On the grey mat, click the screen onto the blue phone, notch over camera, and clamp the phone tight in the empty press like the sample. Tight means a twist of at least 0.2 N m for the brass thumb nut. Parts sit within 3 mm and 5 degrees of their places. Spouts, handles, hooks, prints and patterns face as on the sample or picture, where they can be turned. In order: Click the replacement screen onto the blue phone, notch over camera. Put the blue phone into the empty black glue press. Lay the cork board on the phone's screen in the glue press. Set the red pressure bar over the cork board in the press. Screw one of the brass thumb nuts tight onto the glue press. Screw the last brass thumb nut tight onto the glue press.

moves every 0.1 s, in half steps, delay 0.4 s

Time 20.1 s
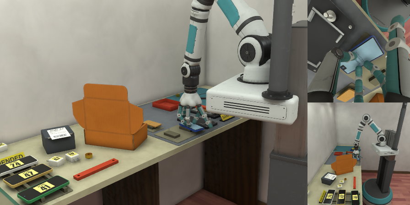C518 R539648630500600500416500446025t500480644i599468641m512517645r488517645l402468641e558489602

R501494492500488500500t500478501m513518501r487518501
R501496492500488500500m508511500
R502496494500490500500
R502496496500492500500
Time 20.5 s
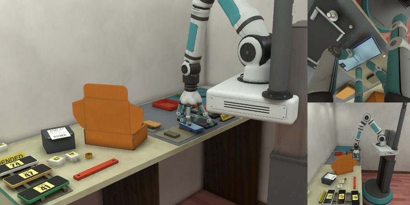C518 R539646629500600500419500441059t500462647i605466636m522530647r479530647l395466636e558488601

R502498496i501500499
hold
hold
hold
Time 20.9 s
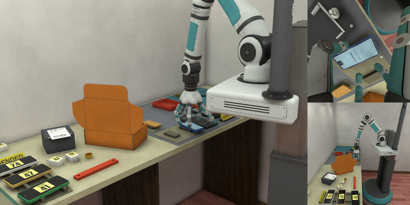C518 R539646628500600500424500435084t500450647i612463630m529540647r471540647l395466636e558487600

R502498500500496502500t500499500i502499498m500501500r499501500
R502500502500494502500
R500506504500492500500
R500514504500490500500
R500522502
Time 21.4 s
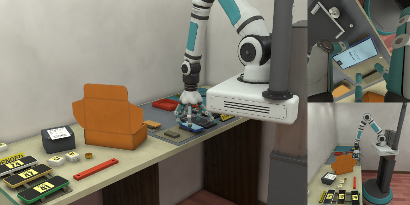C518 R539646628500600500425500434084t500450647i611464631m529540647r471540647l395466636e558487600

R502526500500498500500t500503500m499498500r501498500l492497493
R502518500500498500500t500506500m497495500r503496500
R502508500t500509500m495493500r505493500l493498494
R502502500t500510500m494491500r506491500
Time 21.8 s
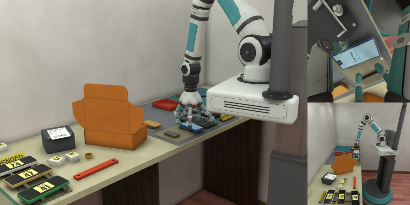C518 R539648629500600500429500430085t500449647i613463629m529541647r470541647l395466636e557490602

Rt500511500m493491500r507491500
Rt500502499m499499499r501500499
Rt500505498i499501501m497495498r501499499l501500501
Rt500510495i495502504m495491496r503496497l504501504
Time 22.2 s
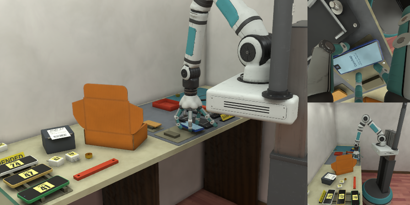C518 R539652629500600500430500429072t500457647i613463629m526536647r474536647l388463630e556492604

Rt500513495i493502506m493489496r505492497l507502506
Ri494502505m494489496r504494498l507502506
Rt500511496i494502505m494488496r504493498l506502505
Rt500511497i494502505l506502505
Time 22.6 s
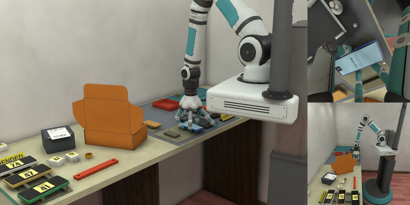C518 R539652629500600500430500429064t500461647i612464630m524534647r477532646l388463630e556492604

Ri494502504m495489497l505502504
Ri494502504
Rt500512496i495502503m496489497r502494499
Ri494502504
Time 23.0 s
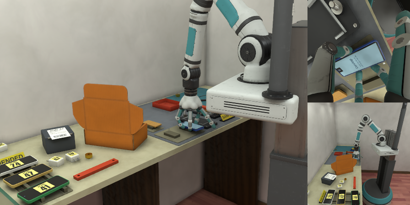C518 R539652629500600500430500429058t500463645i604466636m522533646r480529645l396466637e556492604

R500494498
R500484498
R502464500
R506450506
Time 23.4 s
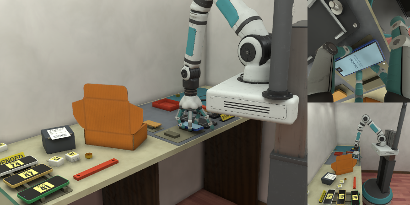C518 R539652629500600500430500429058t500463646i598468641m522532646r480529645l400467640e556492604

R512448523
R519458541500502500500
R529476566
R538490585500502500500
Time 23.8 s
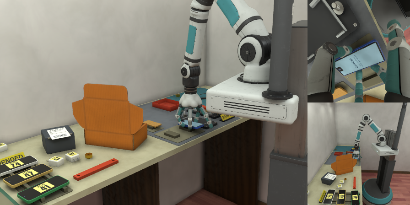C518 R539647629500600500430500429058t500463646i594470644m522532646r480529645l400467640e559487600

R538496585
R533498572500502500500i501500499m497489497r502493497l501500500
R523500546
R512498523i500500499
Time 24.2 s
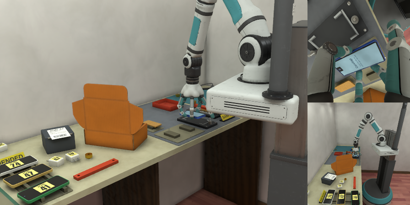C518 R543639641500600500429500430058t500463646i594470644m522532646r480529645l400467640e566486602

Ri498500501l504501502
Ri496501502l506502503
hold
Rr501493498l505502503
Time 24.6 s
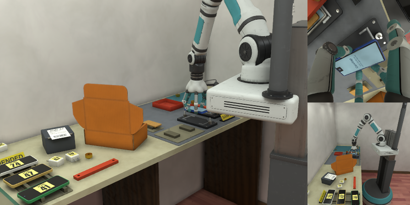C518 R549639654499600499428499431058t500462646i594470643m523531646r481528645l401468640e569489607

Rl505502502
hold
hold
hold
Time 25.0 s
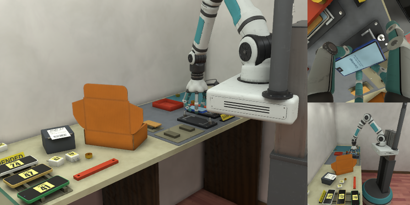C518 R549639655500600500428500431058t500462646i590471645m523531646r481528645l407469643e569489607

hold
R500504498500498500500
R500514498500494500500
R502530498500490500500
R502542498502490500500
R502542498502492500500
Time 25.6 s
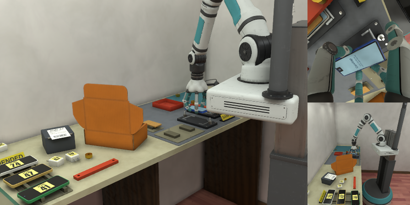C518 R549639655500600500428500430058t500462646i590471645m523531646r480528645l411471645e568489608

R500532498
R500520498500500500500
R502510498
R502506498
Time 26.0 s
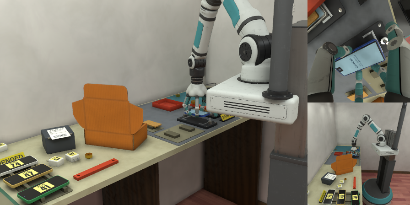C518 R549647655500600500433500426058t500462646i590471645m523531646r480528645l411471645e566494613

hold
R500500498
hold
hold
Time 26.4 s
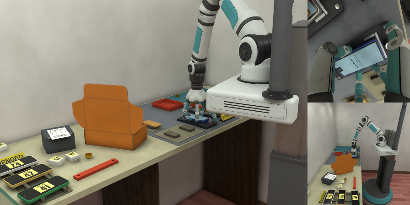C518 R549652655500600500434500425058t500462646i590471645m523531646r480528645l411471645e565497615

Rt500506498m499495499r500496499
Rt500501500m500500501r500499500
Rt500499500m500501500r500501500
Rm501501500r499501500
Rt500500499r499501500
Rt500499500i501500499m501501500r498501500l498499499
Rt500497500i503499499m503503500r497503500l497499499
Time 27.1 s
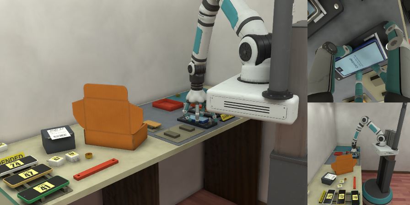C518 R549652654500600500434500425060t500461646i590471645m523532646r480529645l411471645e565497615

Rt500496500
Rm503503500
hold
hold
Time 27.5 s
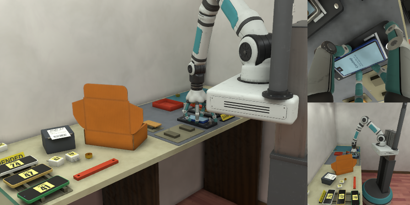C518 R549652654500600500433500425063t500460646i590471645m524533646r479530645l410471644e565497615

Rm501502501
R502494500t500496501i508497495m503505501r497504501l491497494
R502488500t500495501i510497493m504505501l486495491
R498468500t500498500i510497493m502502500r497504501l484495490
R494444502i510497493m499499500l488496492
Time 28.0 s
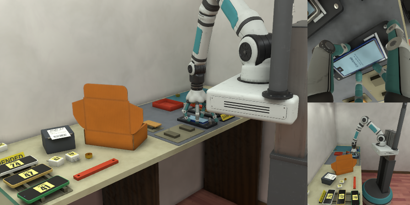C518 R549652654500600500433500425070t500456646i593470644m526536646r477533645l408470644e565497615

R473430508t500501500i510497492l493498494
R445434516500502500500i508497493r499501500l497499497
R414452522l497499497
R392476519500504500500l498499498
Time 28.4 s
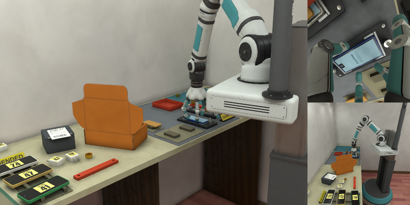C518 R548645655500600500433500425078t500453646i605466636m529539646r474537646l391465633e567492611

R381492506l497499498
R382498490500504502500l496499496
R388498472500504502500l497499497
R391498456500504502500
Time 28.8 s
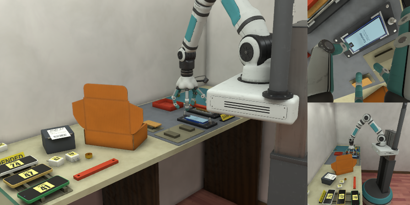C518 R531635659500600500432501427078t500453647i612463630m528538646r473538646l390464632e561490606

R399506447500504502500
R416518442
R441534452500502500500
R468546472
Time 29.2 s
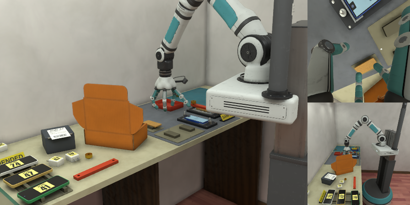C518 R505635653500600500430500429078t500453647i612463630m528538646r473538646l387463629e548495602

R489544487
R500528496
R502512500500500502500
R502504500
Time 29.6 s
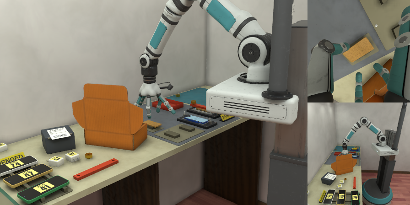C518 R491642643501600500428501430078t500453647i612463630m528538646r473538646l387463629e539500600

hold
hold
hold
hold
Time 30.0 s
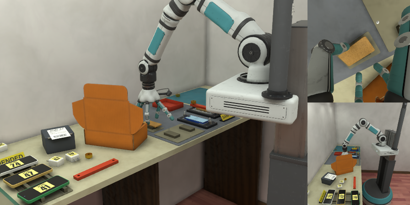C518 R491646643500600500429500430078t500453647i612463629m528538646r473538646l387463629e537503601

hold
R504498500
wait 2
R502498500
hold
Rt500498500m501501500r499501500
R500504502
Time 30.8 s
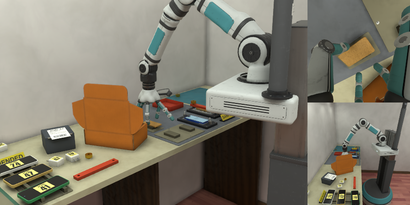C518 R491646643500600500429500430078t500453647i612463630m528538646r473538646l387463629e537503601

R500512504500502500500
R500520504r499501500
R500524502t500502500m499499500r501499500
R500518500t500506500m497496500r503496500
R500508500t500509500m495493500r505493500
Rt500510500m494491500r506491500
Rt500510500m493491500r506491500
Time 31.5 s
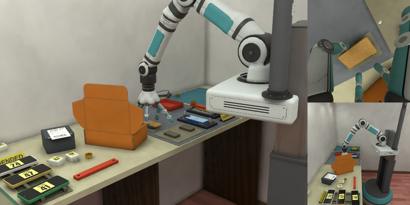C518 R490650643500600500428500431081t500452647i612463629m528539646r472539646l387463629e536506602

Rt500511500m493491500r507491500
Rt500502500m499499500r500499500
Rt500504498i497501502m498497499r502497499l503501503
Rt500505497i494502505m498497498r502496498l506502505
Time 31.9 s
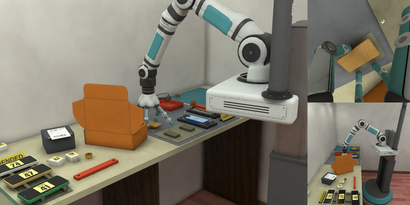C518 R490652644500600500428500431061t500462647i612463629m523531647r477531646l387463629e535507603

Rt500506498i494502505m497496498l506502505
Ri494502505r503496499l506502505
Ri494502505l506502505
Ri494502504m499497499l506502505
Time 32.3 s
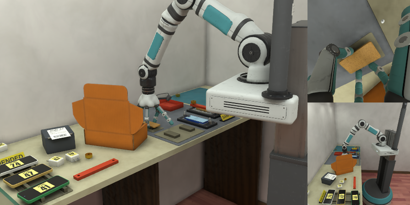C518 R490652644500600500428500431050t500468646i610464631m519527646r480527646l388464630e535507603

Ri494502504l506502504
Ri494502504
Ri494502504r502496498
Ri495502503l504501502
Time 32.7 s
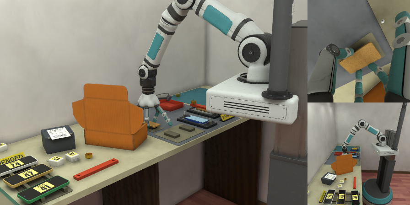C518 R490652643500600500428500431049t500468646i603466637m518527646r481527646l396466637e535507603

hold
R502492500r501496499l504502502
R504480500
R506460500
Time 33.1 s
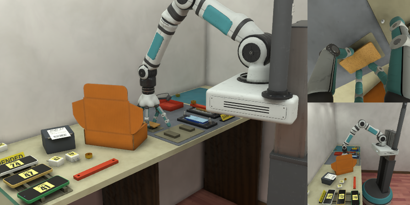C518 R490652644500600500428500431049t500468646i596469642m519526646r481527646l401468640e535507603

R510444501
R534448504
R559460512
R591478518
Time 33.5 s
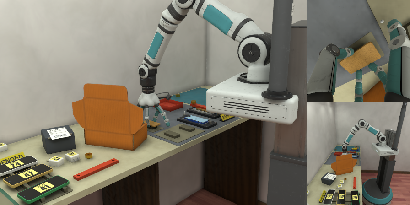C518 R491649644500600500428500431049t500468646i594470643m519526646r481527646l406470642e537504602

R611492522
R623500525
R625500525500502500500
R623498525
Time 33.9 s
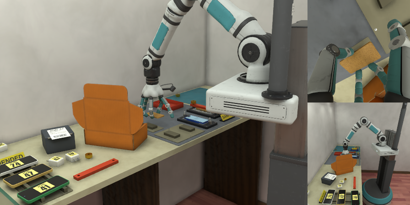C518 R500639645500600500428500431049t500468646i594470643m519526646r481527646l406470642e546496601

R621498524
R605498521
R583500516
R551500510
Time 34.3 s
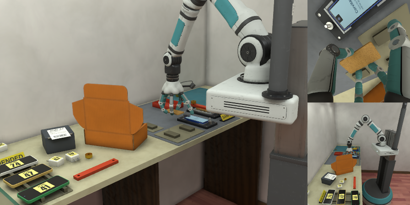C518 R526639651499600500427499431049t500468646i594470643m519526646r481527646l406470642e559491605

R526500504
hold
R502500498
hold
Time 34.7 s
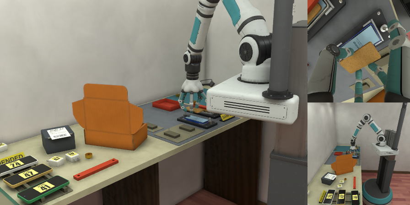C518 R547639656499600500427499431049t500468646i594470643m519526646r481527646l406470642e568489608

hold
hold
hold
hold
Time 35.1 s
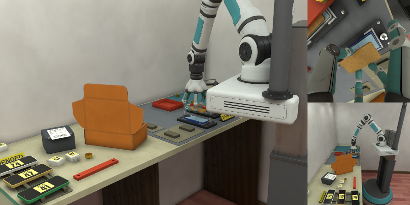C518 R549640656500600500427500431049t500468646i594470643m519526646r481527646l406470642e568489608

R500500498
hold
R500498498
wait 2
R502504498
R502510498500502500500
